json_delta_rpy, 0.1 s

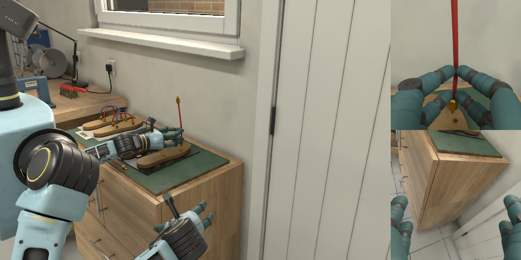R 339 -234 70, 55 68 -48, 83 -41 38, 112, tips 19 -66 131, 19 66 131, -19 66 131, -19 -66 131. L 642 153 108, 98 -18 -3, -18 -98 0, 0, tips 19 8 132, 19 -8 132, -19 -11 134, -19 6 133. Base. Camera -99 -772 599, 62 69 -37, 74 -67 -1

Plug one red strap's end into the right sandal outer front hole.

{"left": {"position": {"x": -1.0, "y": -1.0, "z": -3.0}, "rotation": {"roll": -0.5, "pitch": -0.5, "yaw": 0.0}}}
